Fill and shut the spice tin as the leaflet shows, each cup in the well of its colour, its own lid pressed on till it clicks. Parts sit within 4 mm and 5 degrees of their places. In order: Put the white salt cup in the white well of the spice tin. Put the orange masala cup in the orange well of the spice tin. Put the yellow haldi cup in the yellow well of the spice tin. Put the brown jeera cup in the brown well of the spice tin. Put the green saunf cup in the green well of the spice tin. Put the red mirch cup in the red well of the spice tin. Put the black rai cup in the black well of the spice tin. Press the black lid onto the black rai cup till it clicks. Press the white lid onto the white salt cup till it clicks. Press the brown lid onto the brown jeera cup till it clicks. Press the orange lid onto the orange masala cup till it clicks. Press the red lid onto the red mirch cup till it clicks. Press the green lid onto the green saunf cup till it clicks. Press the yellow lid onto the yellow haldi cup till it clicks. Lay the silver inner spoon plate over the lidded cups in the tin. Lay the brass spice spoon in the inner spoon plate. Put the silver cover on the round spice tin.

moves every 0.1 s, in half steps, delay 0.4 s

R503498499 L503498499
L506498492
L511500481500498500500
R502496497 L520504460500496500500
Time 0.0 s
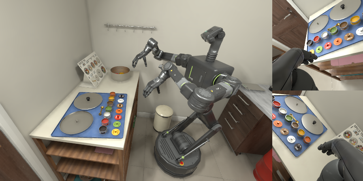C534 R512613521500600500405500470096t515488623i521606624m504606625r487607622l472604602e565607588 L533632439500600500595500530096t515512623i521394624m504394625r487393622l472396602e582593371

L530506438500494500500
L539508415500492500500
L546510403500490500500
L549512398500490500500e583510422
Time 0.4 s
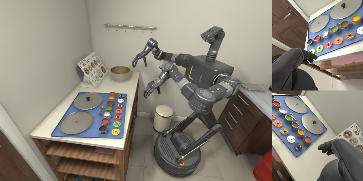C534 R512613521500600500405500470096t515488623i521606624m504606625r487607622l472604602e565607588 L534632437500600500595500531096t515512623i521394624m504394625r487393622l472396602e583593370

L550512396500490500500e593504426
L550512396500490500500
L552514397500490500500
R503498499 L550514396500490500500
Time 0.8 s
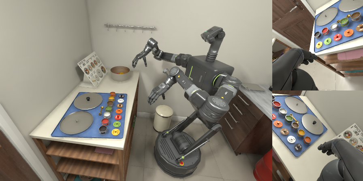C534 R512613521500600500405500470096t515488623i521606624m504606625r487607622l472604602e565607587 L541634421500600500593500536096t515512623i521394624m504394625r487393622l472396602e593596358

L550512396500490500500
L548510395500490500500
L549512398498490499500
L549512398498490499500
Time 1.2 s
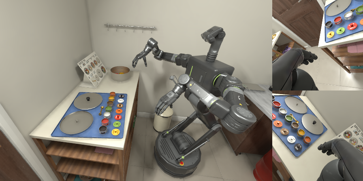C534 R512613521500600500405500470096t515488623i521606624m504606625r487607622l472604602e565607588 L549637403500600500591500541096t515512623i521394624m504394625r487393622l472396602e613597345

L548514399500490500500
L547512397500490500500
L547512397500490500500
L546512398500490500500
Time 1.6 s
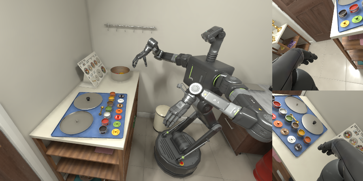C534 R513613521500600500405500470096t515488623i521606624m504606625r487607622l472604602e565607588 L559639382500600500588500547096t515512623i521394624m504394625r487393622l472396602e636599337

L547514397500490500500
L544512404500490500500
L541510412500490500500
L532508432500492500500
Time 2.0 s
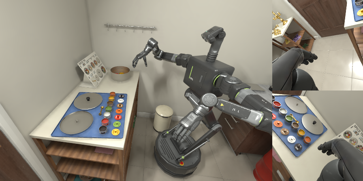C534 R513613521500600500405500470096t515488623i521606624m504606625r487607622l472604602e565607588 L570642359500600500584500554096t515512623i521394624m504394625r487393622l472396602e659598336

L521506452e529502508
L510502475
L502498490
hold
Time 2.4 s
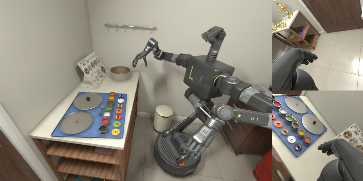C534 R513613521500600500405500470096t515488623i521606624m504606625r487607622l472604602e565607588 L578645341500600500580500559096t515512623i521394624m504394625r487393622l472396602e675596340

hold
hold
hold
hold
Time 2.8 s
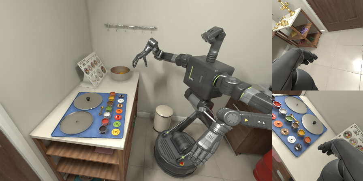C534 R513613520500600500405500470096t515488623i521606624m504606625r487607622l472604602e565607588 L581645336500600501580500560096t515512623i521394624m504394625r487393622l472396602e679596341

hold
L496498502
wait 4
R499500497498500499500
R502500490494500498500
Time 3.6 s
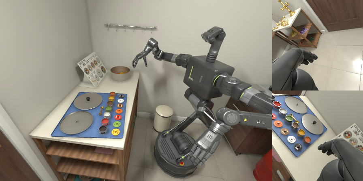C534 R513613521500600500405500470096t515488623i521606624m504606625r487607622l472604602e565607588 L580645336500600500580500560096t515512623i521394624m504394625r487393622l472396602e679596341

R506500477488500496500e500498500
R509500465481500492500e498498499 L500500500
R512500455474500489500e496498495
R517500444469502486500e497504498
R522496433462502481500e497498498
R529490423457502475500e493500495
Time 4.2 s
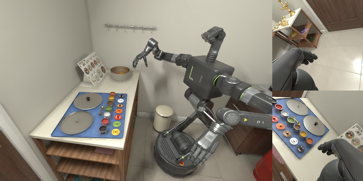C534 R513613518501600496405500470096t515488623i521606624m504606625r487607622l472604602e565607587 L580645336500600500580500560096t515512623i521394624m504394625r487393622l472396602e679596341

R535484417451504466500e493502495
R543478413445506460500e493504493
R547468411444510451500e493502495
R551458412441510442500e491502492
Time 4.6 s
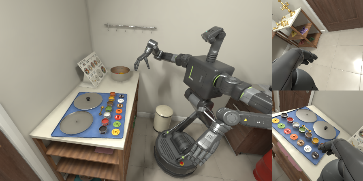C534 R518613505513595472405504471096t515488623i521606624m504606625r487607622l472604602e564607587 L580645336500600500580500560096t515512623i521394624m504394625r487393622l472396602e679596341

R553446413439512431500e490502490
R550436418438514421500e490502490
R544426426439514412500e490502490
R534416436442514401500e490500490
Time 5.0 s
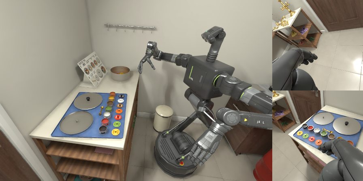C534 R528607486535572440407521471096t515488623i521606624m504606625r487607622l472604602e562607585 L580645336500600500580500560096t515512623i521394624m504394625r487393622l472396602e679596341

R523412445444514391500e487502486
R507410454448514381500e488502489
R491414464452512372500e488502489
R472422473455510364500e487500486
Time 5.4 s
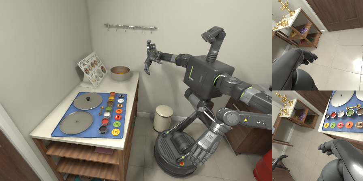C534 R538592469553516417425555463096t515488623i521606624m504606625r487607622l472604602e560607583 L580646336500600500580500560096t515512623i521394624m504394625r487393622l472396602e679596341

R453440480459508359500e487502486
R434452486460506353500e485500483
R417460494459506352500e486494485
R400462504455510357500
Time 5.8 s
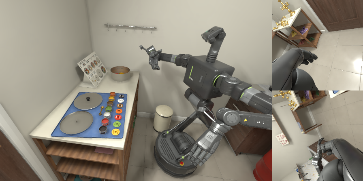C534 R538572460529449419481580443096t515488623i521606624m504606625r487607622l472604602e557607580 L580646336500600500580500560096t515512623i521394624m504394625r487393622l472396602e679596341

R390466514455516364500
R392480523454518373500
R399496527455522379500
R410516528459524384500
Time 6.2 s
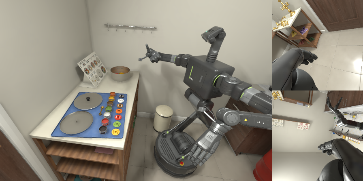C534 R522562458460433437546544423096t515488623i521606624m504606625r487607622l472604602e555607577 L580645336500600500580500560096t515512623i521394624m504394625r487393622l472396602e679596341

R426532526463524389500
R443546526465526393500e489468485
R457556526467528397500e490466486
R475560526470532403500e490468486
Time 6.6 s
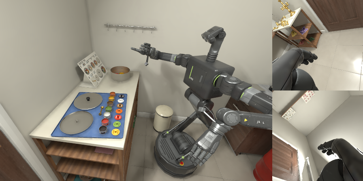C534 R499561463411477461544476414096t515488623i521606624m504606625r487607622l472604602e551602574 L580646336500600500580500560096t515512623i521394624m504394625r487393622l472396602e679596341

R492564526475532410500e491468484
R508564527480534416500e494470488
R519558528483534423500e494470488
R528556527488534429500e495474487 Le500504500
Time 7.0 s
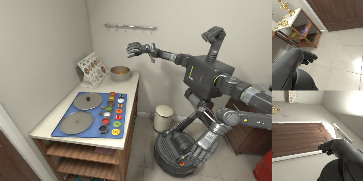C534 R488573468410538477495439421096t515488623i521606624m504606625r487607622l472604602e549596571 L580646336500600500580500560096t515512623i521394624m504394625r487393622l472396602e679596341

R534550528492534434500e495476487
R539542527497532442500e496474488
R542534527499530448500e498474492
R542530527502528455500e498478492
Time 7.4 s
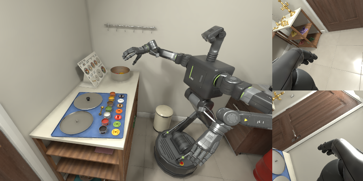C534 R491587473440579486445446436096t515488623i521606624m504606625r487607622l472604602e548590569 L580645336500600500580500560096t515512623i521394624m504394625r487393622l472396602e679595341

R541524526503524461500e498482492
R536516522504522466500e499484494
R531512522505518472500e500482493
R526510518506516477500
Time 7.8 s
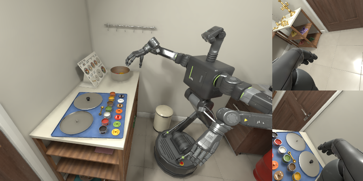C534 R500596479472596493416473453096t515488623i521606624m504606625r487607622l472604602e547586567 L580646336500600500580500560096t515512623i521394624m504394625r487393622l472396602e679596341

R520506514504512483500
R513502509502508490500
R505500506
R502500504
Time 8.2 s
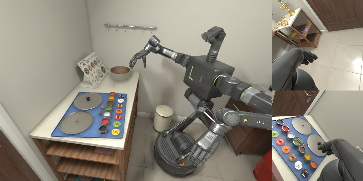C534 R508600483493600498406493466096t515488623i521606624m504606625r487607622l472604602e547582566 L580646336500600500580500560096t515512623i521394624m504394625r487393622l472396602e679596341

hold
hold
hold
hold
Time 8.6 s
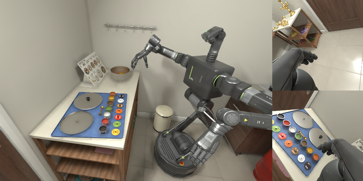C534 R511601485500600500405500470096t515488623i521606624m504606625r487607622l472604602e547581565 L580646336500600500580500560096t515512623i521394624m504394625r487393622l472396602e679596341

hold
R499498504
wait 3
B502501501
B512504502
B526510505
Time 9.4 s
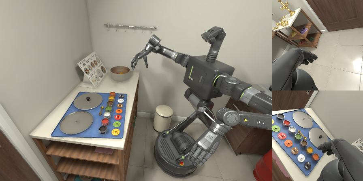C534 R511601485500600500405500470096t515488623i521606624m504606625r487607622l472604602e547581565 L580646336500600500580500560096t515512623i521394624m504394625r487393622l472396602e679596341

B540515508
B549519511
L493504493 B555521512
B552520511
R507494505500500500500 B544517509
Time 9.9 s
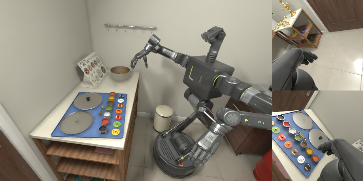C534 R509600483499600499405499469096t515488623i521606624m504606625r487607622l472604602e543581562 L579644334499600500579501561096t515512623i521394624m504394625r487393622l472396602e676596338

R509494508 B531512507
B516506504
B508497503
B512486504
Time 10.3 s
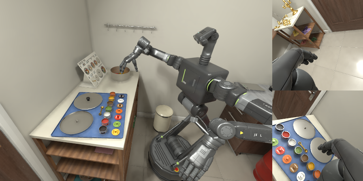C534 R488601462500600500406500466096t515488623i521606624m504606625r487607622l472604602e523581545 L563646316500600501577499563096t515512623i521394624m504394625r487393622l472396602e662596326

B524476508
B535467512
B543461515
B545458515
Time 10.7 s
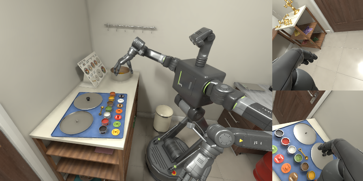C534 R482601455500600501406500465096t515488623i521606624m504606625r487607622l472604602e514581538 L559646310500600501577500564096t515512623i521394624m504394625r487393622l472396602e658596321

B544460515
B538465513
B530472510
B520481507
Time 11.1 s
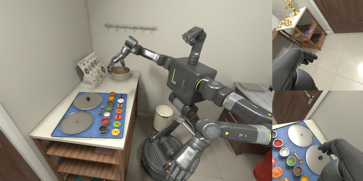C534 R469600459500600500407500463096t515488623i521606624m504606625r487607622l472604602e495582542 L550645315499600500575500566096t515512623i521394624m504394625r487393622l472396602e644596329

hold
hold
hold
hold
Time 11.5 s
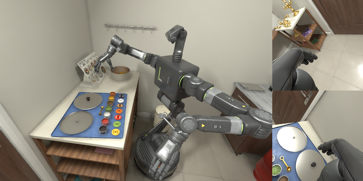C534 R446601462500600500409500459096t515488623i521606624m504606625r487607622l472604602e472581546 L532645322500600500572500569096t515512623i521394624m504394625r487393622l472396602e630596339

hold
hold
hold
hold
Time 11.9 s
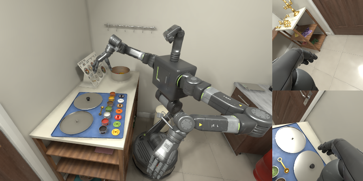C534 R443600462500600500409500458096t515488623i521606624m504606625r487607622l472604602e469581546 L531645322500600500571500570096t515512623i521394624m504394625r487393622l472396602e628596340

hold
L502498501
Rm500498500
Ri498500500m500481499r500489501l500498501
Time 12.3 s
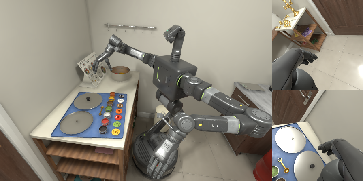C534 R442601462500600500409500458096t515488623i521606624m504606625r487607622l472604602e469581546 L530645323500600500572500570096t515512623i521394624m504394625r487393622l472396602e627596340

Ri496500500m500456485r500458494l502476507
Ri495500500m502445462r502437467l506446496
Rm502460457r503450448l507439468
Ri498500500m502483470l505462455
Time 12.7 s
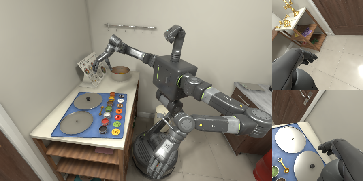C534 R443601462500600500409500458096t515488623i521606624m504606625r487607622l472604602e469581546 L530645323500600500572500570096t515512623i521394624m504394625r487393622l472396602e627596340

Rl501489465
Rm500499494l500500486
Ri500499500m500500495r500501495l500501494
R499506497t500506502i500494502
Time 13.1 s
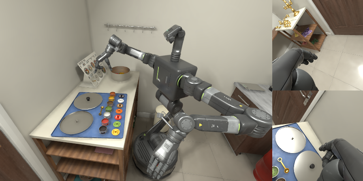C534 R443601462500600500409500458073t515488623i516605624m505548591r489543590l477549597e469581546 L530645323500600500572500570096t515512623i521394624m504394625r487393622l472396602e627596340

R502518490500498500500t500511501i500489501
R505540475500494500500t500511501i500485501
R510562458500490500500t500511500
R513582443500488500500t500505500i500496500
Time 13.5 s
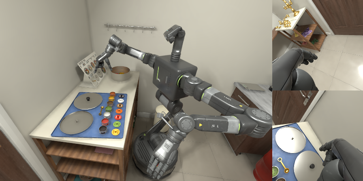C534 R443601462500600500409500458071t515488623i515605624m506544576r490540569l478538562e469581546 L530645323500600500572500570096t515512623i521394624m504394625r487393622l472396602e627596340

R514592434500486500500t501520500i501482500m500500497r500500497l501501498
R514598434500486500500t500503500i500499500m501500500r500499500l500501500
R516600435498486499500t500512499i500489499m500500499r500500499l500500499e485538455
R516602438498486499500t499493499i499509499m500500502r500500501l500500501
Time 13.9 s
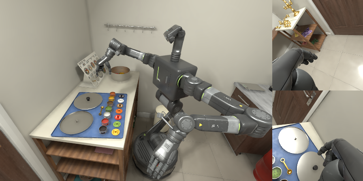C534 R444608457500600500411500455051t515500625i515589625m506544574r490540566l478539560e467584543 L530645323500600500572500570096t515512623i521394624m504394625r487393622l472396602e627596340

R514602441499488502500
R513610446499488502500m500500501
R510610451499490502500t500497500i500503500
R509606462498490499500e498552467
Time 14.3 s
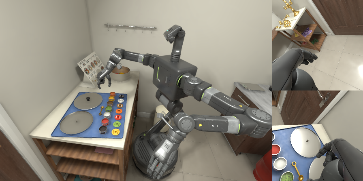C534 R447627443500600501415501447036t516511625i516581626m507544573r490540565l479539559e463592535 L530645323500600500572500570096t515512623i521394624m504394625r487393622l472396602e627596340

R508604471e501550474
R504582483499496502500e503540485
R503560492499498502500
R500528500
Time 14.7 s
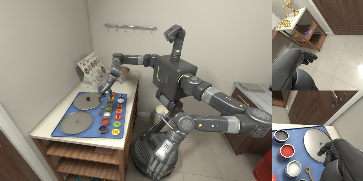C534 R449648432500600501420500440045t515506624i515588625m506544574r490540566l479539560e462603526 L530646322500600500572500570096t515512623i521394624m504394625r487393622l472396602e627596340

R501512503
hold
hold
R498508503
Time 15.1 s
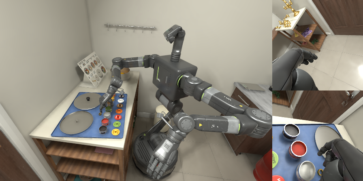C534 R450665427500600501422500437046t515505624i515588625m506544574r490540566l479539560e462611522 L530645323500600500572500570096t515512623i521394624m504394625r487393622l472396602e627596340

R497520505
R497538505
R496548502
R499546502
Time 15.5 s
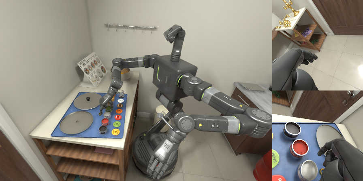C534 R450667427500600500422500437046t515505624i515588625m506544574r490540566l479539560e462612522 L530645323500600500572500570096t515512623i521394624m504394625r487393622l472396602e627596340

R499532502
R501514503
hold
hold
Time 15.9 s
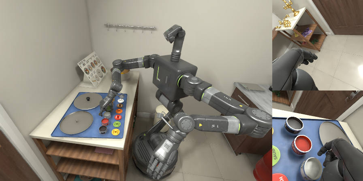C534 R450675428500600500422500437046t515505624i515588625m506544574r490540566l479539560e463615522 L530645323500600500572500570096t515512623i521394624m504394625r487393622l472396602e627596340

Rt500504500i500496500
Rt500506500i500494500
Ri500494500
Rt500505500i500494500
Rt500504500i500495500
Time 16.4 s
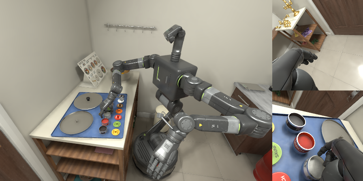C534 R450678428500600500422500437046t515505624i515588625m506544574r490540566l479539560e463618522 L530645323500600500572500570096t515512623i521394624m504394625r487393622l472396602e627596340

Ri500495500
Rt500499500i500499500
Rt500506500i500493500m500500499l500500499
Rt501515498i501486498m500500497r500500497l500500497
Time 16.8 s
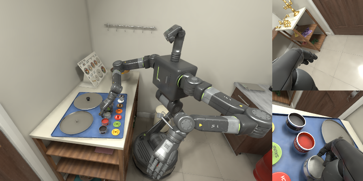C534 R450678428500600500422500437035t515512624i515580625m506544574r490540566l479539560e463618522 L530645323500600500572500570096t515512623i521394624m504394625r487393622l472396602e627596340

Rt501521497i502481497l501500497
Rm500500497r500500497
Rt501522497i502479496m500500497r500500497l501501498
Rm500500497l500500498
Rm500500497r500500497l500500498
Rm500500497r500500497l500500498
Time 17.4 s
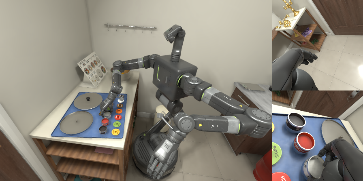C534 R450678428500600500422500437032t515514624i515577625m506544572r490540564l479539558e463618522 L530645323500600500572500570096t515512623i521394624m504394625r487393622l472396602e627596340

R499500502
R499492502t501521496m500500497r500501498l500501498
R499480502
R499456502e493472503
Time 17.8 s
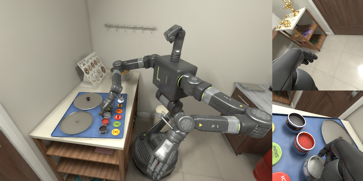C534 R450678428500600500422500437031t515515625i515577625m506544568r490540561l479540555e463618522 L530645323500600500572500570096t515512623i521394624m504394625r487393622l472396602e627596340

R499426504i503479496m500501498r499501499l500501499e491458506
R501402513e491446513
R502390526e494444530
R501392547r500501499e500444546
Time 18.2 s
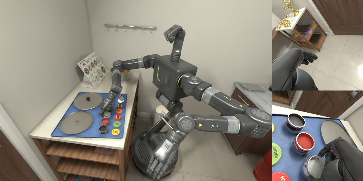C534 R450677428500600500422500437031t515515624i514577625m506544565r491541558l479541552e463617522 L530646323500600500572500570096t515512623i521394624m504394625r487393622l472396602e627596340

R502404572e508452569
R504428593e518462586
R504450610e531474607
R504474617e542486614
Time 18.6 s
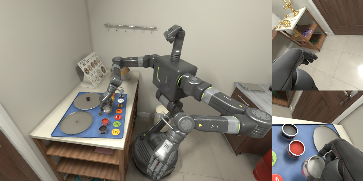C534 R450660430500600500422500437031t515515624i515577625m506545563r490542557l478542552e462608525 L530646323500600500572500570096t515512623i521394624m504394625r487393622l472396602e627596340

R503486622e555492621
R505496623e566496616
R505498623e578496612
R505500623e589496608
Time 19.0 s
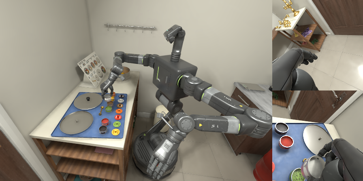C534 R450646443499600500422500437031t515515624i515577625m506545563r490542556l478542551e465600541 L530645323500600500572500570096t515512623i521394624m504394625r487393622l472396602e627596340

R503498622e599494600
R505502620e606494593
R503500622
R503500619
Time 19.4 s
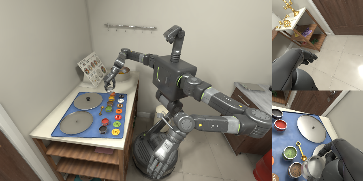C534 R451644470500600500422500437031t515515624i515577625m506545563r490542556l478542551e478599565 L530646323500600500572500570096t515512623i521394624m504394625r487393622l472396602e627597340

R503498619
R502498620
R502498620e611492536
R503500622e605500527
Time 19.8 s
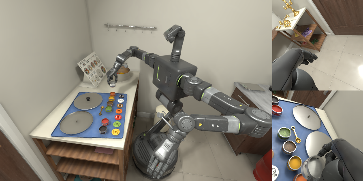C534 R452644491500600500422500437031t515515624i515577625m506545563r490542556l478542551e499598584 L530645323500600500572500570096t515512623i521394624m504394625r487393622l472396602e627596340

R502500620
R501500618
R503502619
R502498620
